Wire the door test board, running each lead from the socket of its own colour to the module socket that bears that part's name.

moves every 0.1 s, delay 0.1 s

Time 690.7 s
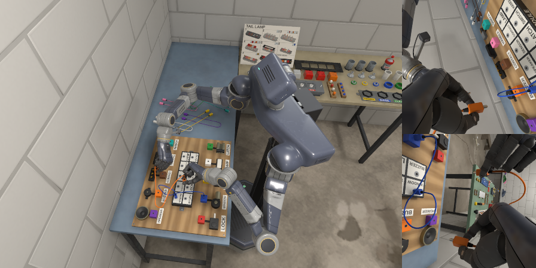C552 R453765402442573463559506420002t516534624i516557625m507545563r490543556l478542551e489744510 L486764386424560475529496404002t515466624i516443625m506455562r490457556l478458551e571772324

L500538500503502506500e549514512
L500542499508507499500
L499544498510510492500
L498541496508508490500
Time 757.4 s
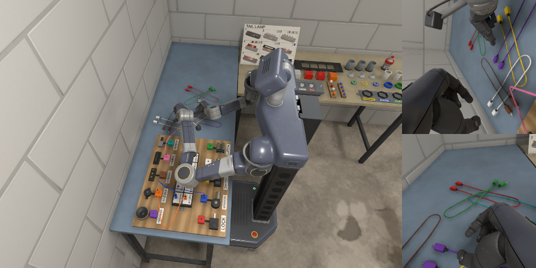C552 R496807535436574519529500596013t515527624i515566625m506543574r490540566l479539560e588779536 L469776492442579522465500406013t515473624i515433626m506456574r490460566l478461560e491745381

R481510506
R476514508
R478516508500499500500e484504497
R483517506e487502499
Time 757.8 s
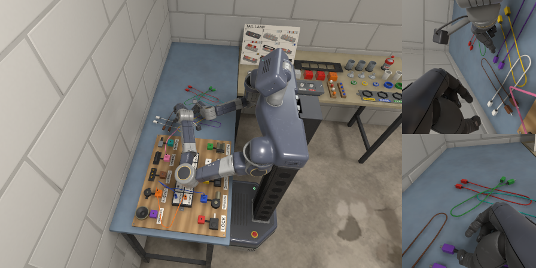C552 R488811538436574519529500596013t515527624i515566625m506543574r490540566l479539560e583782534 L469776492442579522465500406013t515473624i515433626m506456574r490460566l478461560e491745381

R488515504
R493514502
R497510500
R499506499
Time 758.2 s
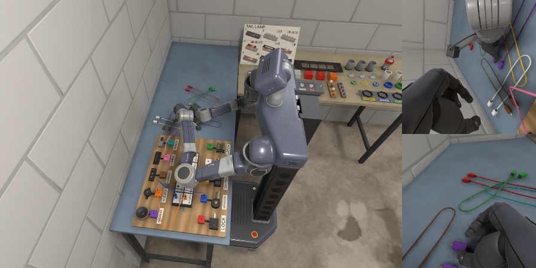C552 R482819541436574519528500596013t515527624i515566625m506543574r490540566l479539560e579783533 L469776492442579522465500406013t515473624i515433626m506456574r490460566l478461560e491745381

R500502499
hold
hold
Rt500504500i500496500
hold
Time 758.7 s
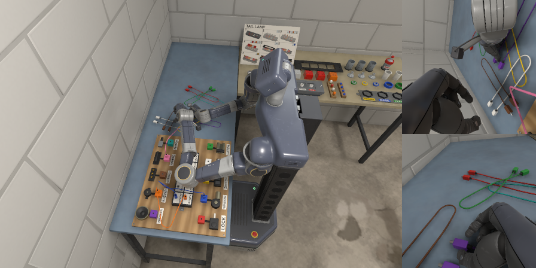C552 R481821541436574519528500596013t515527624i515566625m506543574r490540566l479539560e579783533 L469776492442579522465500406013t515473624i515433626m506456574r490460566l478461560e491745381

Ri500496500
Rt499503500i500495500
Rt499503500i500495500
Ri500495500
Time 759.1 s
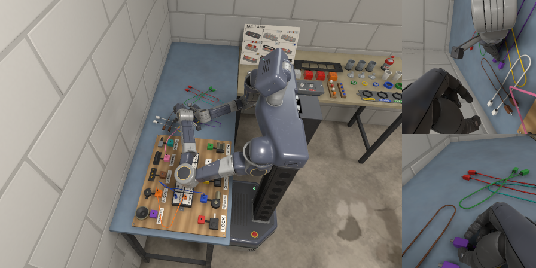C552 R481821541436574519528500596007t516531624i515562625m506543574r490540566l479539560e579783533 L469776492442579522465500406013t515473624i515433626m506456574r490460566l478461560e491745381

R500500499t500504500i501495500
Rt500502499i501497499
Rt500508498i501491497m500500498r500500498l500500498
R501500500t501514495i503485494m500500497r500500497
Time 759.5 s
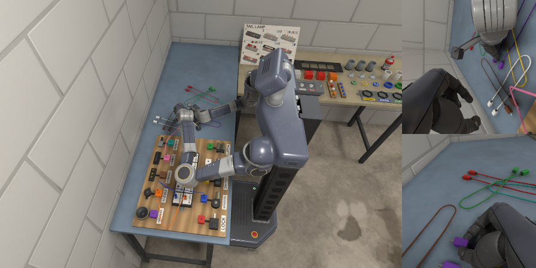C552 R481821541436574519528500596004t516532624i516559626m506543574r490540566l479539560e579783533 L469776492442579522465500406013t515473624i515433626m506456574r490460566l478461560e491745381

Rt501517494i503484493l500500497
Rt501518494i503484493m500500497r500500497
Rt501511497i501490496m500500497r500500497l501501498
Rt500506498i500494498m500500497l501501498
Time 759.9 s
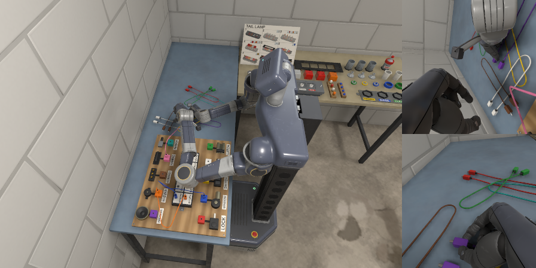C552 R481821541436574519528500596002t516533624i517557625m506544571r491540563l479539557e579783533 L469776492442579522465500406013t515473624i515433626m506456574r490460566l478461560e491745381

Rm500500497r500500497l501501498
Rm500500497l500500498
Rm500500497r499500497l500500498
R501496499 Lt501504500i500496500
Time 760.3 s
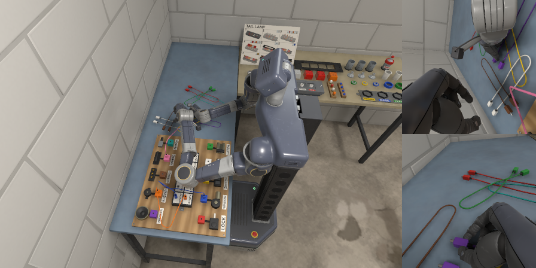C552 R481821541436574519528500596003t516533624i516557625m506544568r491540560l479540554e579783533 L469776492442579522465500406013t515473624i515433626m506456574r490460566l478461560e491745381

R501490499m500500497r499501498l500501498
R500479498500499501500 Lt500503500
R500467496500497501500e498494508
R499456493500493502500m500501499r500501499l500501499e499490513
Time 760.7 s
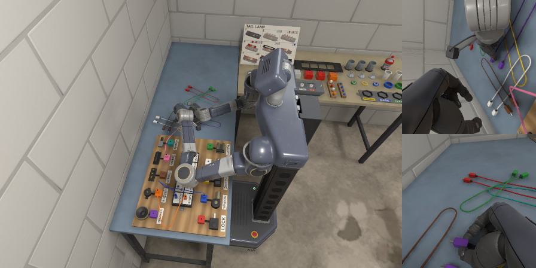C552 R481816541435574518527500596003t515533624i516557625m506544564r490541557l478541552e579783533 L469776492442579522465500406018t515476624i515430626m506456574r490460566l478461560e491745381

R497448489500488505500e502487516
R497444487500485506500t501508498i501492497m500501499r500502499e504485517
R496441485501483507500t501510498i501491497e504484517
R496440484501482507500t501508498i501493497e502482518
